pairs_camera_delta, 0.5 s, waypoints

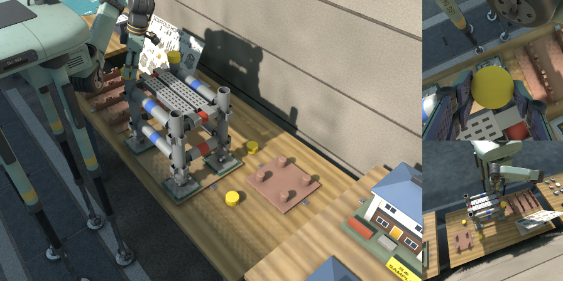R -295 -259 1278, -29 74 61, -25 -68 69, 49. Base. Camera 1770, 0 -72 -69

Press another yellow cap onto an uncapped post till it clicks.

position x=+0 y=+13 z=+13 rotation rx=-0.1 ry=+0.2 rz=-0.2 grip=-9 | base forward=+0 left=+0 turn_left=+0.0
